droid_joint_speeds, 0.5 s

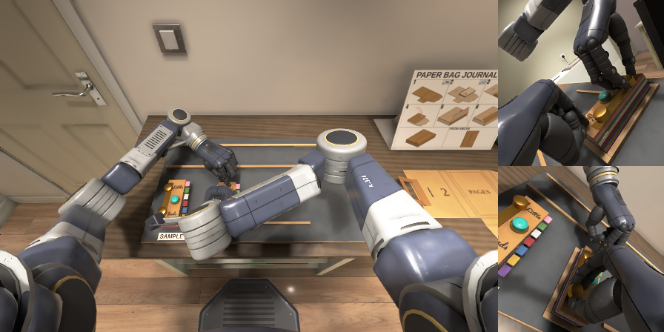R joints -9 71 -96 109 36 -107 113, 324 86 957, 0 0 -100, 100 0 0, 16, tips 15 30 124, 24 62 126, 6 61 125, -10 43 56, -22 42 51. L joints 26 56 -67 54 115 -105 -96, 427 67 946, -36 -36 -86, 49 71 -50, 0, tips 21 -44 81, 17 -50 125, 6 -44 74, -10 -40 66, -22 -39 59. Torso joints 627. Base. Head 0 54. Camera 106 2 1478, 58 0 -81, 0 -100 0

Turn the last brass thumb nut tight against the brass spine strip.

[0.00, 0.00, 0.00, 0.00, 0.00, 0.00, 0.00, 0.73, -0.002, -0.014, 0.002, 0.002, 0.015, 0.003, 0.000, 0.014, 0.002, 0.000, -0.001, 0.004, -0.001, -0.001, 0.005, 0.00, 0.00, 0.00, 0.00, 0.00, 0.00, 0.00, 1.00, 0.000, 0.000, 0.000, 0.000, 0.000, 0.000, 0.000, 0.000, 0.000, 0.000, 0.000, 0.000, 0.000, 0.000, 0.000, 0.000, 0.000, 0.000, 0.000, 0.00, 0.00]
